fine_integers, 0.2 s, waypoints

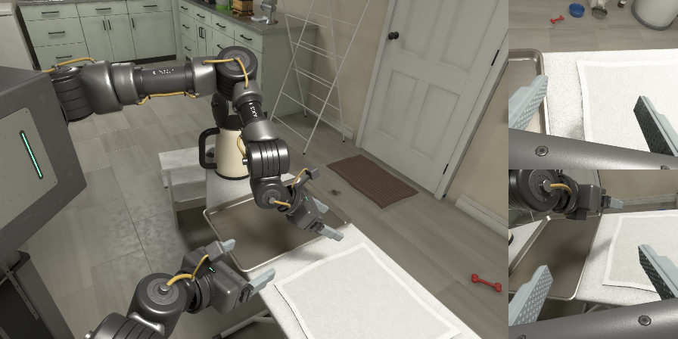R 536 98 1092, 42 84 -35, 89 -45 -1, 93. L 685 335 1012, 74 32 -59, 42 -91 3, 93. Camera 641 -299 1596, -20 79 -58, 97 26 3
53587,9778,109223,-18524,-11368,-12843,9299,68514,33503,101162,-25996,-5934,-13228,9299

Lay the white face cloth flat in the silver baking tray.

55639,12102,104380,-19028,-11878,-12321,9299,71131,33862,98937,-25427,-6781,-12906,9299
